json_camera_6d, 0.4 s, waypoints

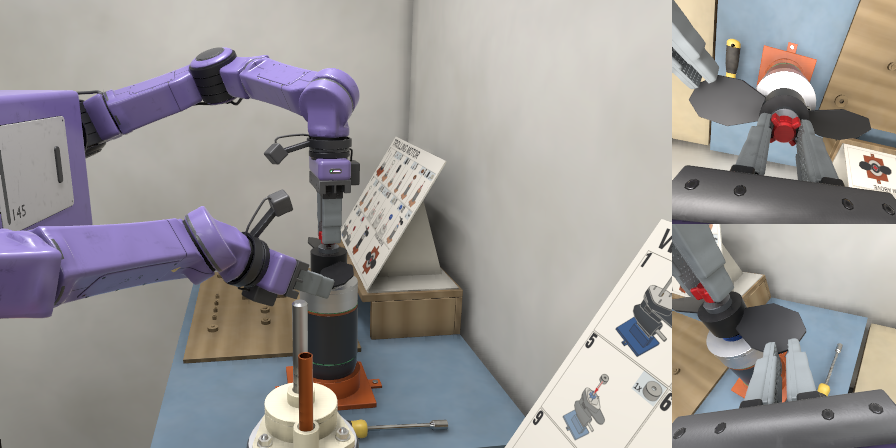R -25 88 830, 66 30 68, 66 20 -73, 12. L -11 14 924, -1 97 26, -20 -25 95, 30. Base. Camera 535, 0 -97 -26
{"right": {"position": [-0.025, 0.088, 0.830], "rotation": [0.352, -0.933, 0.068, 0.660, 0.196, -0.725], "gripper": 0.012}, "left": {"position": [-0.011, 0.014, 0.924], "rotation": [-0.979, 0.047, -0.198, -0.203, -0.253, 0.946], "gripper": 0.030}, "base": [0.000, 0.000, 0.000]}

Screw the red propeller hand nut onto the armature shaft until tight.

{"right": {"position": [-0.025, 0.088, 0.830], "rotation": [0.352, -0.933, 0.068, 0.660, 0.196, -0.726], "gripper": 0.012}, "left": {"position": [-0.011, 0.014, 0.924], "rotation": [-0.685, 0.185, -0.705, -0.729, -0.179, 0.661], "gripper": 0.044}, "base": [0.000, 0.000, 0.000]}
